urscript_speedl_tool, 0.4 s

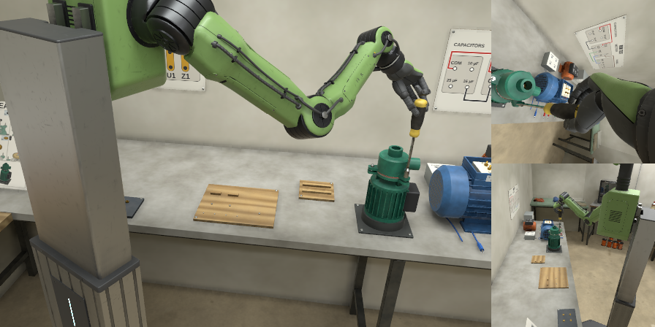R 461 386 1073, 44 78 -45, 63 9 77, 34, tips 15 22 124, 24 71 125, 6 71 125, -10 40 66. Base. Camera 767, 1 46 89, 100 -2 0

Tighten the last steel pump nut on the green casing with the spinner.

speedl(in_tool([-0.001, 0.000, -0.002, -0.01, -0.01, -0.01]), a=5)
rq_move(182)
set_thumb([0.000, 0.012, 0.000])
set_index([-0.003, -0.011, 0.000])
set_middle([0.000, -0.011, 0.000])
set_ring([0.000, 0.000, 0.000])
set_base([0.000, 0.000, 0.000])
